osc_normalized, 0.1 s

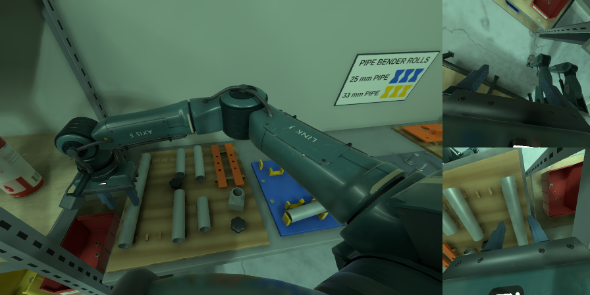R 440 96 90, 0 0 -100, 25 97 0, 47. L 200 421 175, 0 0 -100, 8 -100 0, 110. Base. Head -24 40. Camera 107 -34 488, 70 -31 -64, -41 -91 0

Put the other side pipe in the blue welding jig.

[0.096, -0.027, -0.025, 0.000, 0.000, 0.000, 0.14, 0.000, 0.000, 0.000, 0.000, 0.000, 0.000, -1.00, 0.000, 0.000, 0.000, 0.000, 0.000]
